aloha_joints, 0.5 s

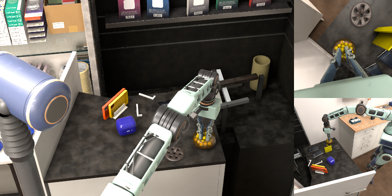R joints -22 74 11 38 -12 70 -1, 660 290 52, 0 -1 -100, -50 86 -1, 16. Torso joints 440. Camera -272 -669 1463, 42 61 -67, 80 -59 -3
[-0.376, 1.286, 0.193, 0.655, -0.211, 1.215, -0.023, 0.12, 0.440]

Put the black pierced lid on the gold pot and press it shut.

[-0.375, 1.262, 0.193, 0.662, -0.209, 1.232, -0.024, 0.14, 0.440]
